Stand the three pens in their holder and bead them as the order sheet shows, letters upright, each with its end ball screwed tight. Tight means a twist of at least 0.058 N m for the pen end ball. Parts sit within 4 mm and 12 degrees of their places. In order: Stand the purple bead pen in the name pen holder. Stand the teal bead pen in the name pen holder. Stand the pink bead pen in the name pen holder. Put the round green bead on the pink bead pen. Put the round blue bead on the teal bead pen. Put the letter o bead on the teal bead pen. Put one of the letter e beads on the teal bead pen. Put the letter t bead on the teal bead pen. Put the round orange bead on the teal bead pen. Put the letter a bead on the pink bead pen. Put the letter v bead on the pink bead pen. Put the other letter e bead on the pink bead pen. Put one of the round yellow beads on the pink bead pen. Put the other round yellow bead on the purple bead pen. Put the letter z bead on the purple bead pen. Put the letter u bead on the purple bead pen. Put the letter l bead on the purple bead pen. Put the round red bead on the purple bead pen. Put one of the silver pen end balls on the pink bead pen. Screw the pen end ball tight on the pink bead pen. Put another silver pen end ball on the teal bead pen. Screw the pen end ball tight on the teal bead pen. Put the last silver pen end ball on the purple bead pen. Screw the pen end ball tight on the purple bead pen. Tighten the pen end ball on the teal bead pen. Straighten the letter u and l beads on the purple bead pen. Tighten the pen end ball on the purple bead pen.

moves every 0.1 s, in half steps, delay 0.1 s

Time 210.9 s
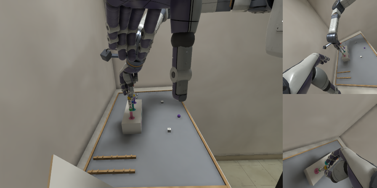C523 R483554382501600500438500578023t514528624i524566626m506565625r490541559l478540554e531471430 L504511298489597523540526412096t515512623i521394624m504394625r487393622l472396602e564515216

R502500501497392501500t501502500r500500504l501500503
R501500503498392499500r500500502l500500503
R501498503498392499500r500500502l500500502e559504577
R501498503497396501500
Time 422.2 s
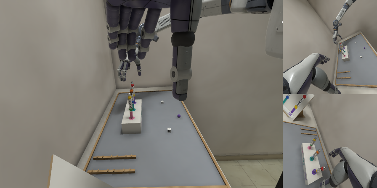C523 R484547421499600500426500433078t515501625i524593625m506596625r490540566l479539559e572475470 L504511298489597523540526412096t515512623i521394624m504394625r487393622l472396602e564515216

Rt500512500i500488500m500488500
Rt500515500i500487500m501488500
Rt500513500i500488500m501488500
Rt500510500i500488500m500488500
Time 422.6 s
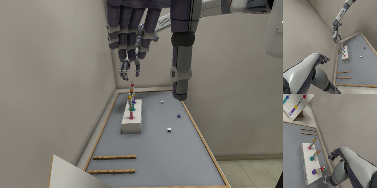C523 R484547421499600500426500433048t515517625i524579625m506581625r490540566l479539559e572475470 L504511298489597523540526412096t515512623i521394624m504394625r487393622l472396602e564515216

Rt500508500i500489500m500488500
Rt500503500i500495500m500495500
Rt500503500i500497500m500495500
Rt501502499i500498500m500499500
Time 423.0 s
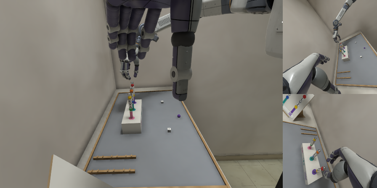C523 R484547421499600500426500433027t515526625i524567625m506569625r490540566l479539559e572475470 L504511298489597523540526412096t515512623i521394624m504394625r487393622l472396602e564515216

Rt501507498i500496499m500497499r500500498l500500499
Rt500502500i500499500m500499500r499500500l500499500
Rt500505499i500498499m500497499r500500499l500500499
Rt500499500i499500500m500499500r500500501l500500501
Rt500497501i500501501m500500501
Ri500502501
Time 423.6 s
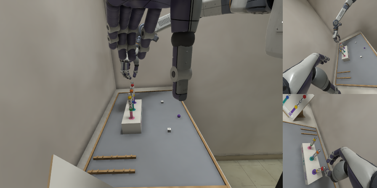C523 R484547421499600500426500433023t515528624i524566626m506567625r490540566l479539560e572475470 L504511298489597523540526412096t515512623i521394624m504394625r487393622l472396602e564515216

hold
R500504500
R500520500
R500536500
R500538500
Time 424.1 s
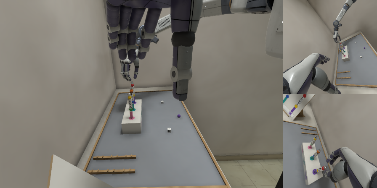C523 R484551420500600500426500433024t515527625i524566626m506567626r490540566l479539560e571476469 L504511298489597523540526412096t515512623i521394624m504394625r487393622l472396602e564515216

R500528500
R500516500
hold
hold
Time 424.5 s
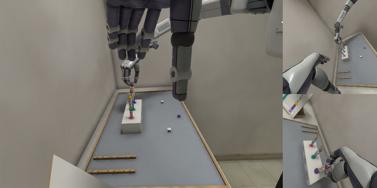C523 R484555421499600500426500433024t515527625i524566626m506567626r490540566l479539560e570477469 L504511298489597523540526412096t515512623i521394624m504394625r487393622l472396602e564515216

Rt500502500i500498500m500498500
R500500500500496500500
R500500500500494500500t500507500i500494500m500494500
Ri500494500m500494500
Rt500506500i500494500m500494500
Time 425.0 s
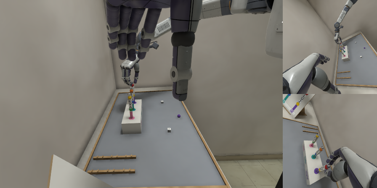C523 R484555420500600500428500431016t515531625i524562626m506563626r490540566l479539560e570478469 L504511298489597523540526412096t515512623i521394624m504394625r487393622l472396602e564515216

Rt500506500i500494500m500494500
Rt500505500i500494500m500494500
Rt500501499i500493499m500499499
Rt500506498i500497499m500497498
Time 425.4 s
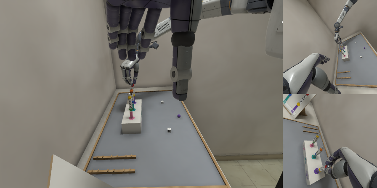C523 R484555420499600500428499431006t515535625i524555626m507557627r490540566l479539560e570477469 L504511298489597523540526412096t515512623i521394624m504394625r487393622l472396602e564515216

Rt501513496i499497498m499494497r500500498l500500498
Rt501518494i498496498m499491496r500500497l501500497
Rt501513496m499493497
Rm500493497r500500497l501501497
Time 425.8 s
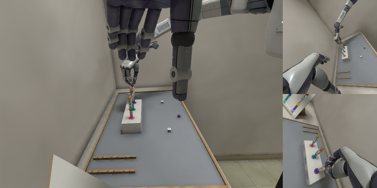C523 R484555420499600500428500431003t516538624i524555626m506557626r490540564l479539557e570478469 L504511298489597523540526412096t515512623i521394624m504394625r487393622l472396602e564515216

Ri499494498r500500497
Rt500513496m500492497l500500498
Rt500513495r500500497l500500498
Rl500500498
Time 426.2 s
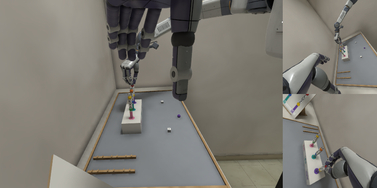C523 R484555420499600500428499431003t516538625i524555626m506557626r490540560l479540554e570478469 L504511298489597523540526412096t515512623i521394624m504394625r487393622l472396602e564515216

Rt500514495r500501497l500501498
R500500500500502500500i498494497m499492496l500501498
R500500500501520498500
R500500500501538498500t500515495r500501499l500501499e504480501
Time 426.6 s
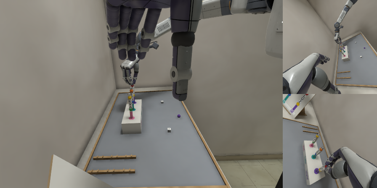C523 R484555421500600500424500435003t515538624i523554625m506557626r490541557l478541552e570477469 L504511298489597523540526412096t515512623i521394624m504394625r487393622l472396602e564515216

R500498500500544500500i499494498l500501499
R501500498500544500500m500491495r499501499
R501500498500546500500
R499500497500548500500
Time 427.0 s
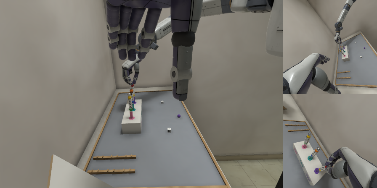C523 R484555420500600500407500464002t514538624i524553625m505558626r490542556l478542551e571474469 L504511298489597523540526412096t515512623i521394624m504394625r487393622l472396602e564515216

R498498499500548500500t502515495m500490496r500501499
R498498499500546500500e489502494
R498498499499546502500t504516494m500489495
R498498499499548502500i499497499r500501500
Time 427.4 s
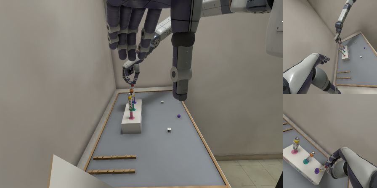C523 R484555420500600500400500498001t512539624i523551624m506558626r490543556l478542551e570475468 L504511298489597523540526412096t515512623i521394624m504394625r487393622l472396602e564515216

R497500501500548500500t506515494m500488494
R497500501500546500500
R498500499500546500500t508516494m499487494
R498500499501548498500e465500481
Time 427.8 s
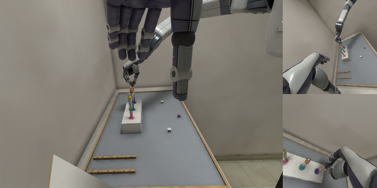C523 R484555420499600500405499532002t511538624i523551624m507558626r490543556l478542551e565477466 L504511298489597523540526412096t515512623i521394624m504394625r487393622l472396602e564515216

R497500501501548498500
R497500501500546500500t510517494
R500500500500546500500
R500500500501544498500e466498477
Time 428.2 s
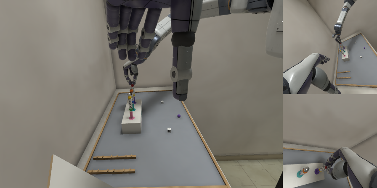C523 R484555420499600500422499563002t511538624i523551624m507558626r490543556l478542551e558478461 L504511298489597523540526412096t515512623i521394624m504394625r487393622l472396602e564515216

R497500501501528498500
Rt511517494
hold
Rt504517494i500501500m498486493
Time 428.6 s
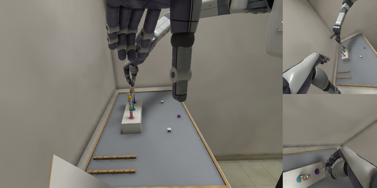C523 R483555420500600500431500572000t520540624i523550624m507558626r490543556l478542551e554477459 L504511298489597523540526412096t515512623i521394624m504394625r487393622l472396602e564515216

Rt499512496i499497499m499488494
Rt495511496m500493497
hold
Ri498492497
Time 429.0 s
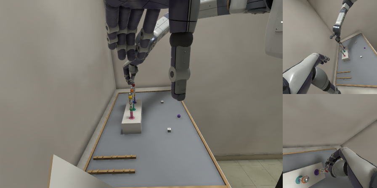C523 R483555420500600500431500572000t520545622i523555626m507552624r490543556l478542551e554477459 L504511298489597523540526412096t515512623i521394624m504394625r487393622l472396602e564515216

Rt497507497i499493497m499497498r500500501
R505500498498494499500t496498500i500499499m500503500r500499502l500499501
R505500498498470499500t496488502i500507500m500510501r500499505l501499504
R504500500500432500500t496484502i501509500m500512502r500498505l501498505
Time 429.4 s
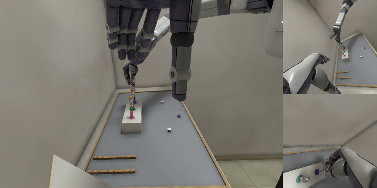C523 R483555420500600500424500566000t519544622i524557625m506555624r490542558l478541552e556477461 L504511298489597523540526412096t515512623i521394624m504394625r487393622l472396602e564515216

R508500501500406500500t496483502i500508500m500509501r500499504e563492542
R510502502500396500500t495485501e566486539 Le500498500
R509504503500406500500t495487501r500500502l500500502e550484525
R506506507500424500500t493488501r500500502e531484515 Le498500499
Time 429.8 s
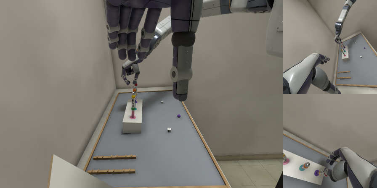C523 R484555420501600501400501503021t516528624i524564625m506564625r490541562l479540556e568475468 L504511298489597523540526412096t515512623i521394624m504394625r487393622l472396602e564515216

R499500504497436501500t497497501r500500502l500500502
R499500502497440501500t501506500i500495500m500496500r500499503l500499502
R500500500499444502500
R500498500499448502500t502507500i500495500m500495500e500510500
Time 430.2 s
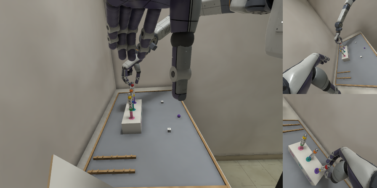C523 R484555420500600500409500458018t514528624i524561625m506562625r490540566l478539559e570472469 L504511298489597523540526412096t515512623i521394624m504394625r487393622l472396602e564515216

R499498502500450500500t501505500i500495500m500495500e501530503
R499500502500450500500t500505500i500495500m500495500
R500500500500466500500t500505500i500495500m500495500e498526499 Le502498501
Rt500505500i500494500m500495500
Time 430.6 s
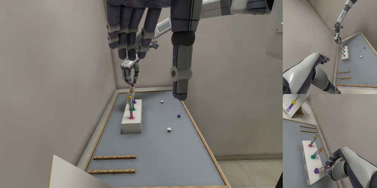C523 R484555421500600500427500431007t515534625i524556626m506556625r490540566l478539559e570478469 L504511298489597523540526412096t515512623i521394624m504394625r487393622l472396602e564515216

Rt500501500i500496500m500499500
Rt501507497i499497498m500498498r500500499
Rt501514495i498495497m499495497r500500497l501501498
R499502502500502500500t502518493i498494496m499493496
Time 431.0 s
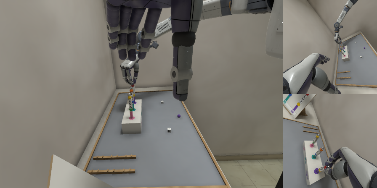C523 R484555420500600500428500431004t515536624i524554625m506555625r490540565l478539559e570478469 L504511298489597523540526412096t515512623i521394624m504394625r487393622l472396602e564515216

R500502500500518500500t501513495i498494497m499494497r500500497l501501497
R500500500500536500500t501513496i498493497r500500497
R501498498500544500500t501512496m500494497r500500497l500500498
R501500498500546500500r500500497l500500498
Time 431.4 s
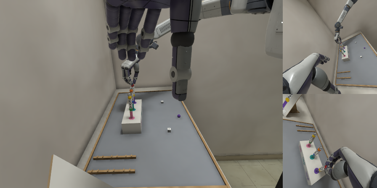C523 R484555420500600500415500448003t514537624i523554625m506555625r490540561l479540556e571477469 L504511298489597523540526412096t515512623i521394624m504394625r487393622l472396602e564515216

R501500498500546500500
R500500500500546500500t503513496m500492497r500501497l500501498
R500500500500548500500t504514495m500491496l500501498
R500500500500548500500t505515495i499493498r500501498l500501498
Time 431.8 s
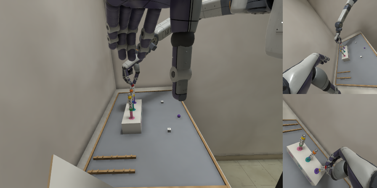C523 R484555420500600500402500480003t513537624i523553625m507556625r490541558l478541553e572477469 L504511298489597523540526412096t515512623i521394624m504394625r487393622l472396602e564515216

R498498499499546502500m499490495r500501498l500501498
R499500497499548502500t506515495
R499500497500548500500
R498500499500548500500i498495498r499501499
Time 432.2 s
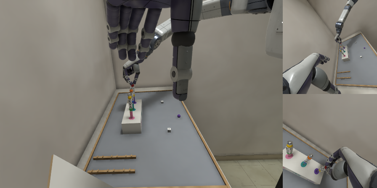C523 R484555420499600500401499515002t513537624i524551625m506556625r490542556l478542551e568479468 L504511298489597523540526412096t515512623i521394624m504394625r487393622l472396602e564515216

R498500499500546500500t506512496i498497498
R500500500501546498500t505510497i499499499m499492496r499501499
R500500500501546498500m499491496r500501500e463500478
R499500502500546500500t505512496i499497499
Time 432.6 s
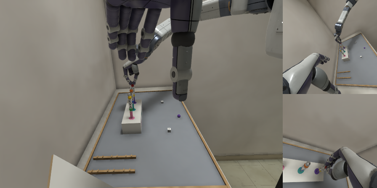C523 R484555420500600500412500548003t514537624i524552624m506557625r490543556l478542551e562480464 L504511298489597523540526412096t515512623i521394624m504394625r487393622l472396602e564515216

R497500501500546500500t505510497i499498499
R500500500500546500500t505511497i499497499
R500500500500530500500t505513496m500490495
R500500500t506515495i499496498m500489494
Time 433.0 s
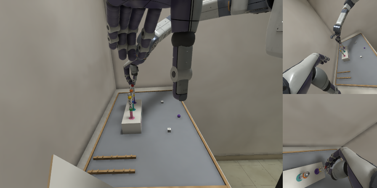C523 R484555420499600500430499572003t514536624i523552624m506557625r490543556l478542551e556482460 L504511298489597523540526412096t515512623i521394624m504394625r487393622l472396602e564515216

Ri499496498
hold
hold
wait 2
R500500500500472500500
